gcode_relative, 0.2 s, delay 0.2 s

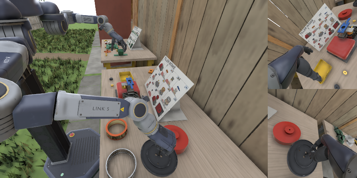R 549 -453 144, -1 0 -100, 93 -38 -1, 0, tips 16 38 124, 16 53 126, 6 45 65, -10 42 58, -22 41 52. L 464 310 323, 0 0 -100, -91 42 0, 94, tips 15 7 124, 24 -102 125, 6 -101 125, -10 -40 66, -21 -39 59. Base. Camera 380 -688 606, 18 81 -56, 98 -21 1

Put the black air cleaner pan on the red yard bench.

T1 G91 G1 X1.4 Y-16.1 Z-25.9 A-0.2 B-0.1 C-0.8 S0.0
T2 G91 G1 X0.0 Y0.0 Z0.0 A0.0 B0.0 C0.0 S93.6
